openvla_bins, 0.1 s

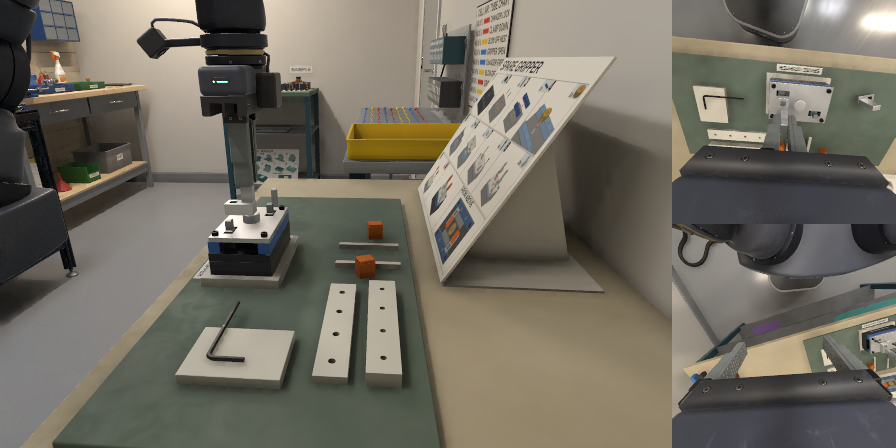R -373 -123 180, 1 93 36, 31 -34 89, 110. L -106 -59 510, 1 93 36, 9 -36 93, 9. Base. Camera 266, -1 -93 -36

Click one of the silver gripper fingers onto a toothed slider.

128 128 128 128 128 128 255 126 129 128 128 128 128 1 128 128 128
